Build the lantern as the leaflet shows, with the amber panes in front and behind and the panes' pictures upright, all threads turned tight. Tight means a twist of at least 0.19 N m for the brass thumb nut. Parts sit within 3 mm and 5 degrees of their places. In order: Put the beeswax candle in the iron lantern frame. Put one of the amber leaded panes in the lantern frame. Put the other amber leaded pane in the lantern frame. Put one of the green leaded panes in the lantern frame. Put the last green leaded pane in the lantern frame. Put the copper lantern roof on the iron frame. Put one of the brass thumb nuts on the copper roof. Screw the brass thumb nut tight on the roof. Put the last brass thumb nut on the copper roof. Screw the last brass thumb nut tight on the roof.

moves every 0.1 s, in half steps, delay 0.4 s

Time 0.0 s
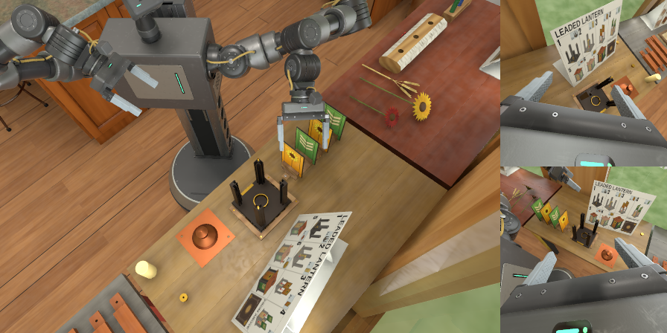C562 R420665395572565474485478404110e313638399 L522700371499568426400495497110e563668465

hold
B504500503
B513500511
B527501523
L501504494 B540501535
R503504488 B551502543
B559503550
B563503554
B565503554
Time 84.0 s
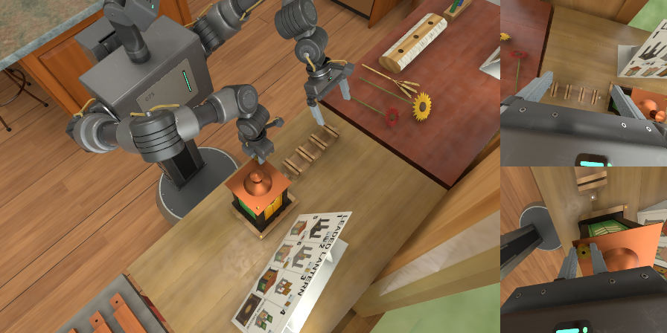C562 R488738386500600500562500422024e437649355 L548701403535588468429503430110e524637486

R498502500500626500500e500502498
R498502500500624500500e498498500
R498502500500622500500
R498502500500622500500e500502498
R498502500500624500500e499504496
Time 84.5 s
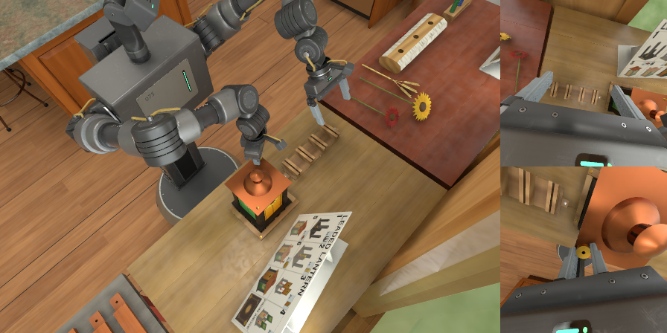C562 R488738386500600500467500406024e437652353 L548701403535588468429503430110e524637486

R498502500500624500500e498496502
R498502500500622498500e498502498
R498502500500622498500e498496500
R498502500500622498500e501504496
R498502500500624500500e500498502
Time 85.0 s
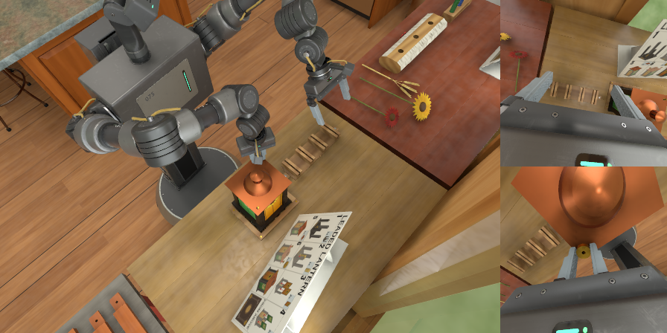C562 R488738386500600500403500477024e437652353 L548701403535588468429503430110e524637486

R498502500502624500500e500504498
R498502500500624500500e500496502
R498502500500624500500e500502498
R498504500500624500500
R498504500502616500510e504514493
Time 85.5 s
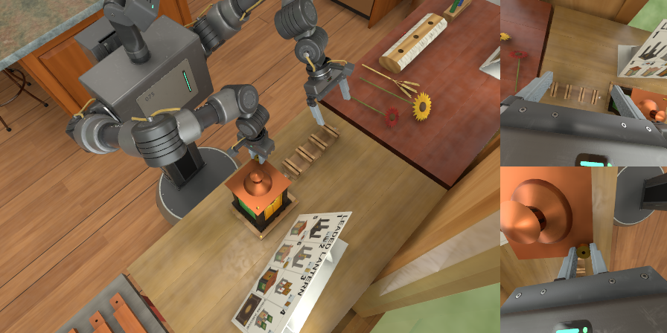C562 R488738386500600500427500569024e437652353 L548701403535588468429503430110e524637486

R498504500502580500500
hold
R500502500500508500500
R502498498500494500500
R500498500500454500500
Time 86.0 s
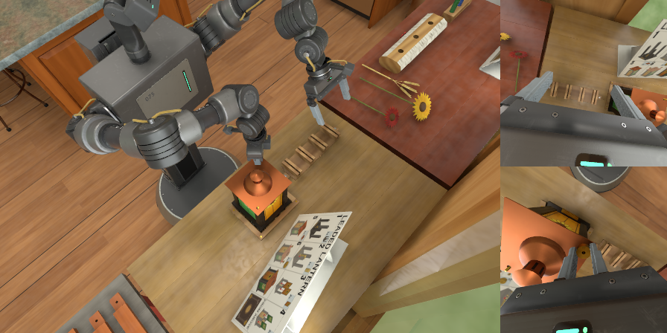C562 R488738386500600500516500599024e438653353 L548701403535588468429503430110e524637486

R500500500500412500500
R498500500500382500500e491472514
R500500500500376500500
R500498500500374500500
R500500502500374500500
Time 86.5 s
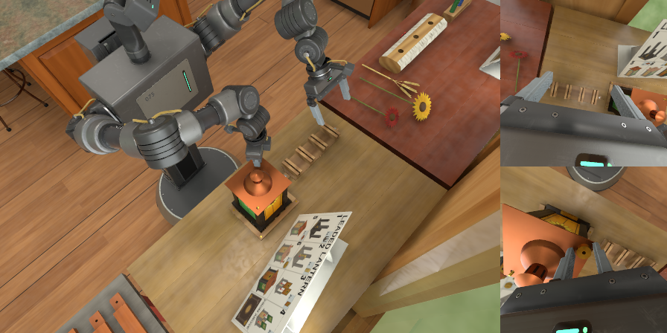C562 R488738385500600500507500600034e438653353 L548701403535588468429503430110e524637486

R500500500500376498500e490472518
R498500500500376498500
R498498500500374500500
R500498500498374500500
R500500500498376500500e492474527
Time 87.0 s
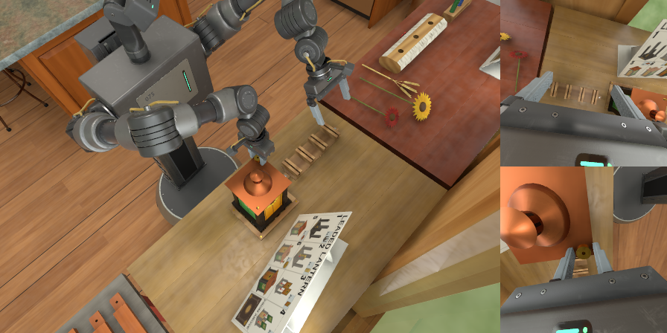C562 R488738386500600500419500559034e436647356 L548701403535588468429503430110e524637486

R500500500500376500500
R500498500500376500500
R500498500500374500500e495488511
R500500500500374500500e497496503
R500500500500374500500
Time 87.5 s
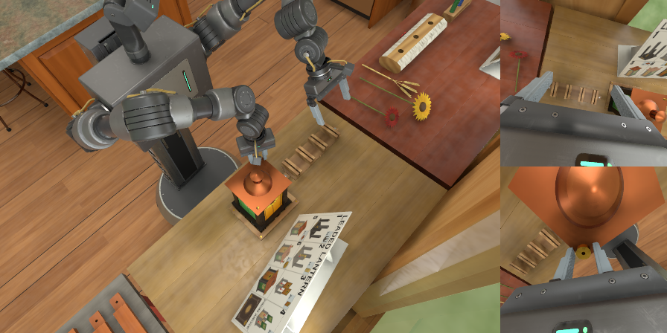C562 R488738385500600500407500462034e434641361 L548701403535588468429503430110e524637486

R500500500500376500500e500502498
R500498500500376500500
R498500500500376500500e501502494
R498500498500374500500e500500498
R498500500500374500500e500502498
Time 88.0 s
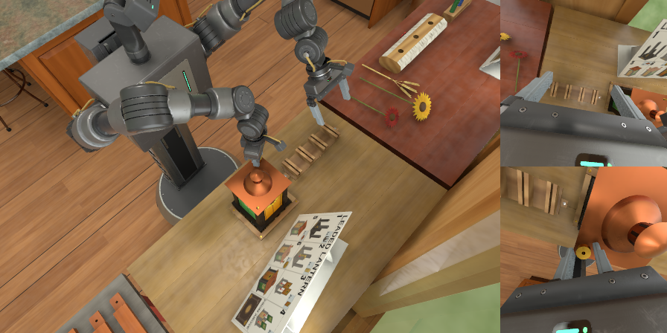C562 R488738385500600500484500401034e433638365 L548701403535588468429503430110e524637486

R500500500500374500500e500502500
R500500500500374500500e500500502
R500500500500374500500e500500500
R500500500500376500500e501502496
R500500500500376500500
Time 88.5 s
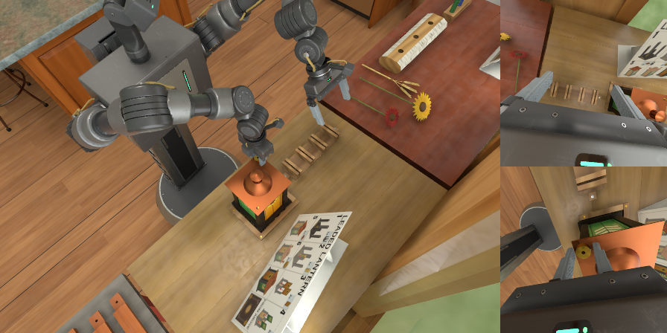C562 R488738385500600500576500435034e433638365 L548701403535588468429503430110e524637486

R500500500500376500500
R500500500500382500500
R498498502500420500500
R498500500500462500500
hold
